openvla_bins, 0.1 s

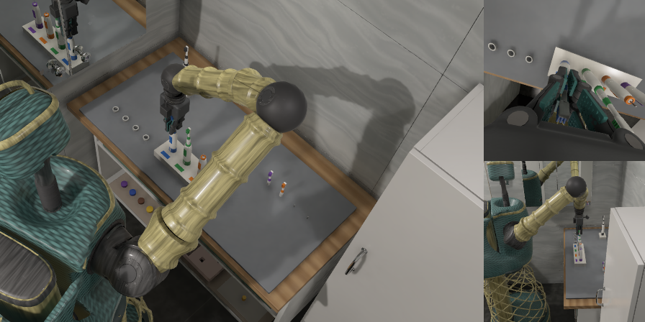R -220 -114 1879, -12 55 83, 74 61 -29, 5. Base. Camera 1688, 13 -55 -82

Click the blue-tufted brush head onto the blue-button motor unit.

128 126 125 128 128 128 0 128 128 128
